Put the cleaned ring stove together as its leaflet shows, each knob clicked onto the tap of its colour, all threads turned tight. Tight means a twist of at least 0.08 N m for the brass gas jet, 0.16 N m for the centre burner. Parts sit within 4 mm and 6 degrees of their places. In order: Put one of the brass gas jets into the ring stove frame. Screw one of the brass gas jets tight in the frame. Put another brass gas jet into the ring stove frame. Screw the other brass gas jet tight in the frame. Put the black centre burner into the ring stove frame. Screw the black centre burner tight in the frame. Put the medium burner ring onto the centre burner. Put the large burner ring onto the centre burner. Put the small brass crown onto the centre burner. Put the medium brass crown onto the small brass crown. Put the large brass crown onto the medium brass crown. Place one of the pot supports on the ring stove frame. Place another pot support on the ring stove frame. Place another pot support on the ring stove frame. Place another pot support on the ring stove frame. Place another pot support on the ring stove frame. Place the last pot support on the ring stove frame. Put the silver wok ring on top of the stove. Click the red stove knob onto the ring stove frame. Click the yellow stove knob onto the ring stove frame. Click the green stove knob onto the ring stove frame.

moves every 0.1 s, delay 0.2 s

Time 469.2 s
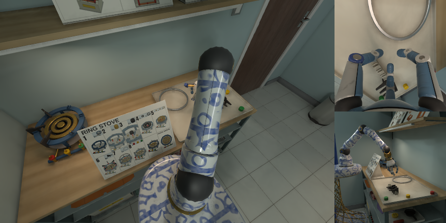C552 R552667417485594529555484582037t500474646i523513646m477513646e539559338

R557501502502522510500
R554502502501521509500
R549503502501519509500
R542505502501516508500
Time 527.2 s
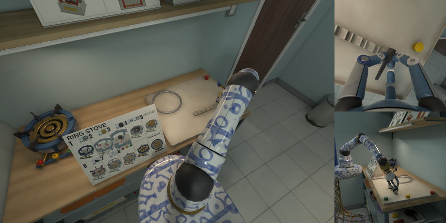C552 R594678420481591538590500544003t500487646i505506644m494505645e564579340

R477487500502487493500
R468489501503481490500
R459491502504476487500
R453491502504472486500t501520489m514483488
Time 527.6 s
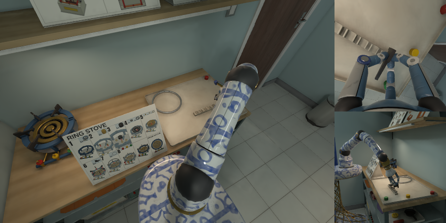C552 R585673420484591538581490558003t500487646i505506644m494505645e559571339

R450491501504470485500
R449492501504469484500
R449492502504469484500
R449492502503470484500
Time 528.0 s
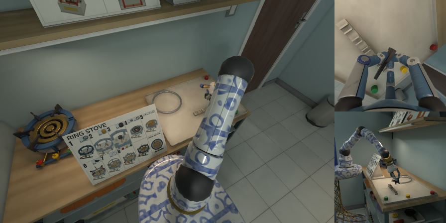C552 R565670421488591539546471584003t500487646i505505644m494504645e549562337

R449492502503470484500t501520488i485487487m514484488
R449492502502470484500
R450492502502470484500t501521488i484488487
R450492502501470484500
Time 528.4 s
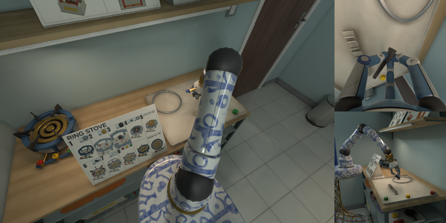C552 R544667422493592539499461592003t500486647i503505644m493504646e537556337

R449492502501469484500
R449492502501469484500
R449492502501470484500
R450492502500471484500t501521487
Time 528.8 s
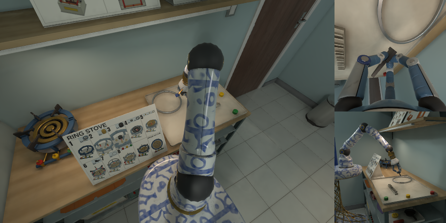C552 R523664423498592539451465580003t500486647i502506643m492503646e524554336

R452493502500472484500
R456494502499474486500
R463494502499478488500
R470495501500481490500
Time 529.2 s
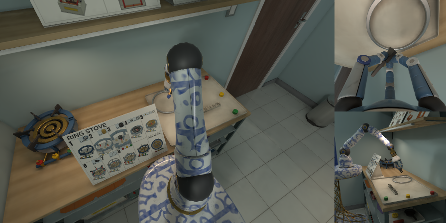C552 R503661423503592539417480553003t500487646i502506643m492503646e510554335

R477496500500486493500
R484497501500491495500t501521488m515486488
R492498501500495497500t501521488
Rt501521488
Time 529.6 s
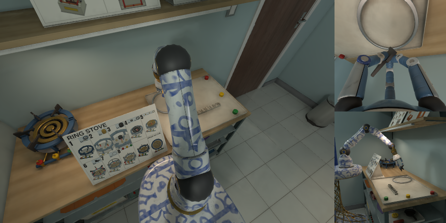C552 R493659424505592539406490534003t500487646i502506643m492503646e504555334

Rt501521487
Rt501521487
Rt501521487
Rt501521487
Rt501521487
Rt501521487
Rt501521487 B500501500
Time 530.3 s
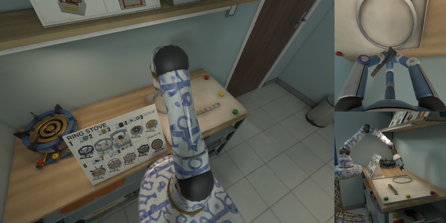C552 R492659424505592539406491532003t500487646i502506643m492503646e504555334

Rt501521487 B500506500
Rt501521487 B501512500
Rt501521487 B501520500
Rt501521487 B501526500
Rt501521487 B501533500
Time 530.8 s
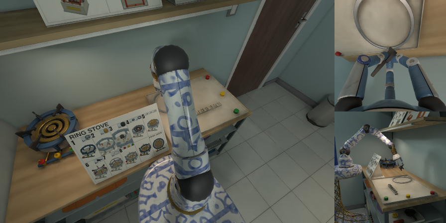C552 R492660424505592539406491532003t500487646i502506643m492503646e504555334

Rt501521487 B502538500
Rt502521487 B503544500
Rt502521487 B503548500
Rt502522487 B502553500
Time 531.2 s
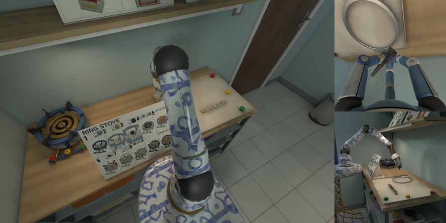C552 R492659424505592539406491532003t500487646i502506643m492503646e504555334

Rt502522487m515487489 B502556501
Rt502522487 B503559501
Rt502522487 B504561500
Rt502522487 B503562500
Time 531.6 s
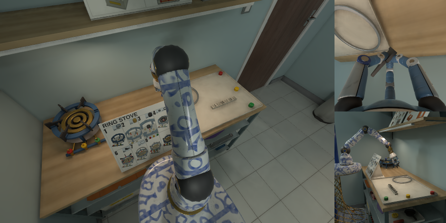C552 R492659424505592539406491532003t500487646i502506643m492503646e504555334

Rt502522487 B503562500
Rt502522487 B503561500
R500500500t502522487 B503560500
Rt502522487 B503557500
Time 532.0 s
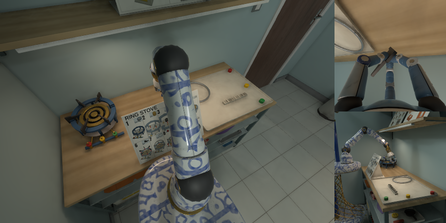C552 R492659424505592539406491532003t500487646i502506643m492503646e504555335

Rt502522487 B503555500
Rt502522487 B502550500
Rt502522487 B502546500
Rt502522487 B502541501
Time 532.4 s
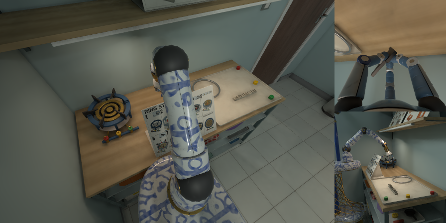C552 R493660424505592539406492532003t500487646i502506643m492503646e504555334

Rt502522487 B502536500
Rt502522487 B502530500
Rt502522487 B501523500
Rt502522487 B501516500
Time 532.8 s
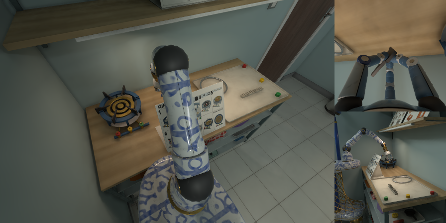C552 R492660424505592539406491532003t500487646i502506643m492503646e504555335

Rt502522487 B500509500
Rt502522486
Rt502522486
Rt502522486
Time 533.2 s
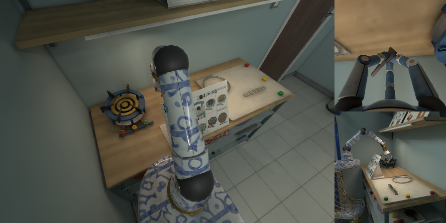C552 R493660424505592539406492532003t500487646i502506643m492503646e504555334

Rt502522486
Rt502522486
Rt502522487
Rt502522487
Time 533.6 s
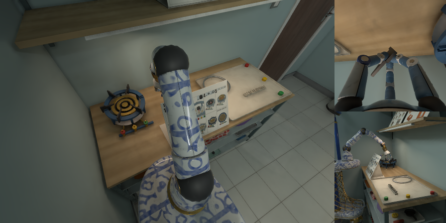C552 R492660424505592539406491532003t500487646i502506643m492504646e504555334

Rt502522486
Rt502522486m515487489
Rt502522486
R499499500500499499500t502522486
R493498499499489494500t502522486
R486497498498477488500t502522486
R482496497498470484500t502522486
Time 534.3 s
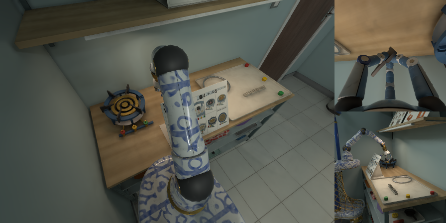C552 R491659424506592539404495527003t500487646i502506643m492504646e503555334

R481496497497468483500t502522486
R481496497497468482500t502522486
R481497497496468482500t502522486
R481496497496468483500t502522486
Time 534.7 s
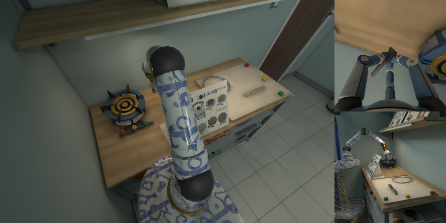C552 R484658422511591539403519482003t500487646i502506643m492504646e501556334

R481496497495468483500t502522486m515488489
R482497497495469483500t502522486
R481497497495469483500t502522486
R481497497494469483500t502522486
